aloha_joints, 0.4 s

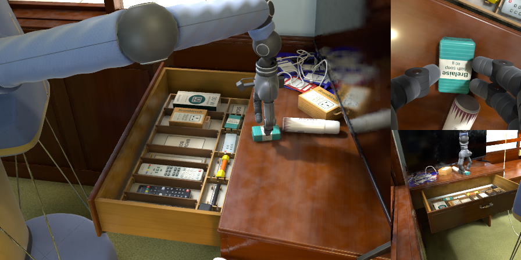R joints 113 29 -120 91 -71 19 61, 853 -191 902, 1 0 -100, 2 100 0, 37, tips 0 -31 177, 15 29 178, -15 29 178. Torso joints 596. Base. Camera 589 -1397 1823, 4 79 -61, 99 -9 -7
[1.964, 0.507, -2.099, 1.582, -1.231, 0.329, 1.064, 0.24, 0.000, -0.031, 0.177, 0.015, 0.029, 0.178, -0.015, 0.029, 0.178, 0.596, 0.000, 0.000, 0.000]

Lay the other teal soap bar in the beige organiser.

[1.953, 0.507, -2.100, 1.581, -1.224, 0.318, 1.065, 0.25, 0.000, -0.031, 0.177, 0.015, 0.028, 0.178, -0.015, 0.028, 0.178, 0.596, 0.000, 0.000, 0.000]
